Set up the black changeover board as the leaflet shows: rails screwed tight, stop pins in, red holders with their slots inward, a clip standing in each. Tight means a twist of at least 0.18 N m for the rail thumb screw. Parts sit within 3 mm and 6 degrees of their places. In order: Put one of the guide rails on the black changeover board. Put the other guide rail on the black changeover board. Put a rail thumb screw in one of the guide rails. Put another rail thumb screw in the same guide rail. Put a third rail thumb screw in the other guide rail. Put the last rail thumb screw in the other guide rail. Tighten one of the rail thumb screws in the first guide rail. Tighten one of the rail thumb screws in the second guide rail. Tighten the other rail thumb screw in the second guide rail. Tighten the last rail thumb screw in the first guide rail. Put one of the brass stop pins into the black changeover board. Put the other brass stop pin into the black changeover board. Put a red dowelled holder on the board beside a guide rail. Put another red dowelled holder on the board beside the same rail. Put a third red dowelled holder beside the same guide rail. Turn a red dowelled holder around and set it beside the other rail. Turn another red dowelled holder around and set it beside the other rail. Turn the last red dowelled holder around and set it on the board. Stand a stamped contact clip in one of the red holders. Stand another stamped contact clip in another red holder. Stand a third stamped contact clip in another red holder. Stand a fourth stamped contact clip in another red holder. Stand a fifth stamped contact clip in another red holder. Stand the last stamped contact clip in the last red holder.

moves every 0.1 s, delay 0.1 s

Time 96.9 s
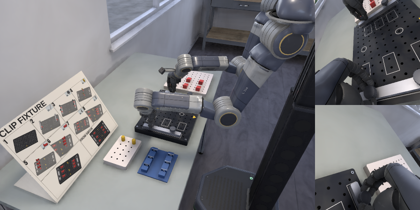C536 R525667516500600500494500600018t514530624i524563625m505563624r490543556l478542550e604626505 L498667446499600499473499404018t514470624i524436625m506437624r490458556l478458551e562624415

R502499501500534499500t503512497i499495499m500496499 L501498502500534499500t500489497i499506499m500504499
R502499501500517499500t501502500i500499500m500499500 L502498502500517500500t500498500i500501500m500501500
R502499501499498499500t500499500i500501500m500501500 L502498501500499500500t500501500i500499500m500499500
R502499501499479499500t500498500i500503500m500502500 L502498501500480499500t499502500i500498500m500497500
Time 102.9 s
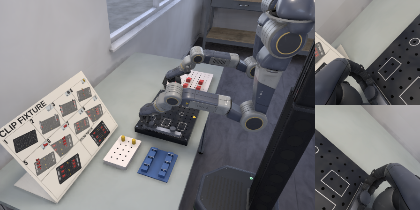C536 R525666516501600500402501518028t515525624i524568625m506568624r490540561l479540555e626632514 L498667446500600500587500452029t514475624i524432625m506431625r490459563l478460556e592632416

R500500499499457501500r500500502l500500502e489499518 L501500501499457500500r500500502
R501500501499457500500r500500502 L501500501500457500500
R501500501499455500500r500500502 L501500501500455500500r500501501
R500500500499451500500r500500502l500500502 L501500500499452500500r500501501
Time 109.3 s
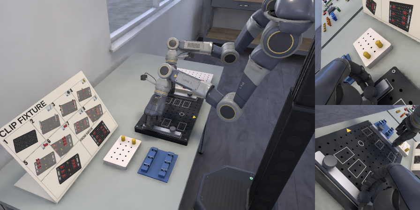C536 R525667516500600500467500406018t514531624i524564625m506563625r490540560l479540555e605624532 L498667446500600500562500579018t516470624i524437625m506437624r490460560l479460554e580630423

R501499499500553500500 L500499499500553500500t501480493m500507497r500499497l500499498
R501499499500552500500t504519494i498492498r500501498l500501498 L500499499500552500500
R501499499501549500500 L500499499501549500500
R500499499501546500500 L500499500501546501500t499481494r499499499l500499498
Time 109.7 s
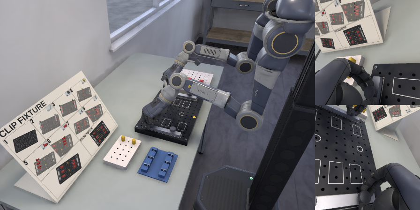C536 R525667516501600500414501449018t514531624i524564625m506563625r490540558l479540553e618630524 L498667446501600499598499521018t516470624i523437625m506437624r490459557l479459553e591632417

R500499499500544501500t504518494r500501498l500501499e517503482 L500499500500544501500
R500499500501543501500t504517495i499493498m500493498e511502482 L500499500500544501500
R500499500501544500500l500501499 L499499500501544501500r500499499
R500499500501546500500t503517495m500494498r499502499l500501499e493499488 L499499500501546500500
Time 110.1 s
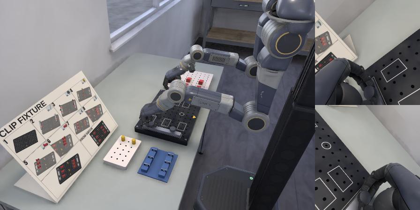C536 R525667516501600499402501522018t515530624i523564625m506562625r490541556l478541552e627632516 L498667446500600499585499448018t515470624i523437625m506437624r490458557l478458551e593632416

R500500500501548500500t503516495 L499498500500548500500t500482494i499508497r500499499
R500500499501551500500t502515496i499494498m500495498 L500498500501551500500
R500499500501554500500 L500499501501553500500
R500499500501555499500t502514496 L500498501500554500500
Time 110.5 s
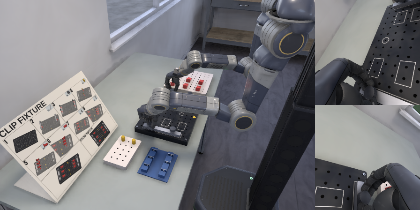C536 R525667516500600499436501577018t515530624i523564625m506562625r490543556l478542551e621631512 L498667446500600499535500406018t515470624i524437625m506437624r490457556l478458551e581631416

R500499500501555499500m500496498 L500498501500554500500t500480493i499509498
R500499501501550500500 L500498502500550499500
R501499501501542500500t503513496i499496498 L501498502500543499500t500482494i498508498
R501499501500527499500t502506499i500498500m500498500 L501498501500527499500t500492498i499504499m500503499
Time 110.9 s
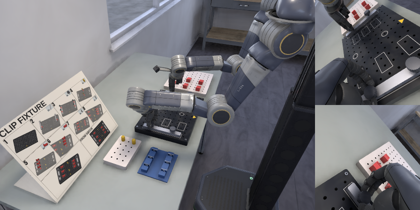C536 R525667516500600500509500600018t514530624i523563625m506563625r490543556l478542551e602625504 L498667446500600500459500409018t515470624i525437625m507437624r490457556l478458551e560623414

Rt501500500i500501500m500500501 Lt500501500i500500499m500499500
R501499501500491500500t500498500i500501500m500501500 L501498502500490500500t500502500i500499499m500498500
R501499501500473500500t501497500i500503500m500503500 L501498501500473500500t499503500i500497500m500497500
R501499501500459500500t501497500i500504500m500503499 L502499500499460500500t499502500
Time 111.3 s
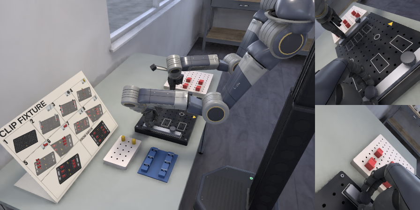C536 R525667516501600500512500599022t514527624i524565625m506564625r490543556l478542551e598622502 L498667446500600500456500410022t516473624i524435625m507436624r490457556l478458551e556620414

R502500501500451500500t500498500i500502500 L502500500499451500500i500498500
R502500501500447501500 L502499500500447500500t500501500i500500499r500500501
R501499500499446501500t500499500m500502500r500499502l500500502 L502499500500446500500t500501500i500499500m500499500r500502503l500501501
R501499500499447500500i500501501m500502501r500498506l501498505 L501500500500447500500r500503503l501503503
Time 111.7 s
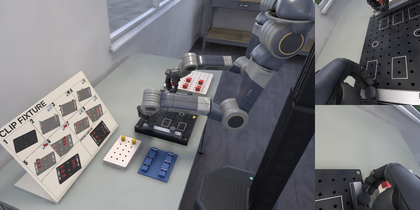C536 R525667516501600500433501574027t514525624i524567625m506567625r490543556l478542551e619631512 L498667446501600500540500408026t515474624i524433624m507433625r490458557l478459551e580630416

R500499501500450501500t501500500r500499505l501497505 L501500500499450501500m500498501r500501506l500502505
R500500501500452501500r500499503l501498505e516502509 L501500500499453501500i499499500r500500504
R500500500499455501500m500501500r500498503l500500503 L501500500500455501500r500500503l500500502
R500499500499457501500r500498503l500500502e496500513 L501500501500456500500r500500502l500499503
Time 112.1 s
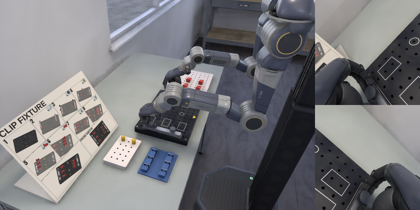C536 R525667516501600501402501518029t515525624i524569626m506568625r490541561l479539557e626632515 L498667446500600500587500451028t515475624i524432625m507431625r490459562l478461555e592632416

R500499500499457500500r500499503l500500502e488498519 L501500501500457500500r500500502
R500500501499456500500 L501500501499457500500i500500501r500500502
R500500500499454500500r500501502 L502500500499455500500r500500502l501500501
R501500500499451500500 L501500500499452500500r500500502
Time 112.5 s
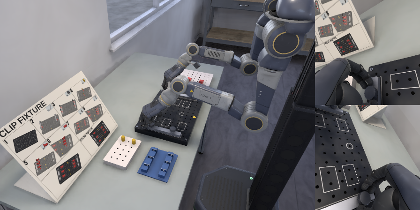C536 R525667516500600500412501453029t515525624i524569626m506569625r490539565l478539559e622631521 L498667446500600500599500516028t515475624i523431625m507431625r490460564l478460558e595632416

R501500500499449500500 L501500500499449500500
R500499500499447500500 L501500500500446500500l500501501
R501499500500449500500t500505500i500494500m500495500 L501500501500449499500t500496500i500506500m500505500
R501498500500456499500 L502499501499455499500
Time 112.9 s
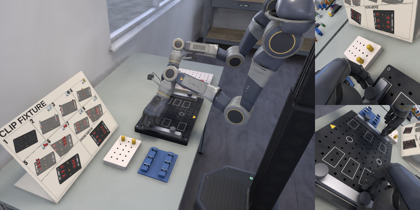C536 R525667516500600500471500404029t515525624i524568626m506569625r490540566l478539559e606625531 L498667446499600501559500581028t515475624i523432626m507431625r490460566l479461559e582630422

R501498500499468499500t500505500m500495500 L503498500499467499500t500496500m500505499
R501498500499484500500t500503499i500497499m500499499 L502498499500484499500t501499499i500502499m500501499
R502499499500496500500t500510497i499493498m500497498r500500498l501500498 L502499499t501491498i499505498m499504498r500500499l501500499
Rt501517494i498490496m500494497r500500497 Lt502483495i499508497m499507497r500500497l501500497
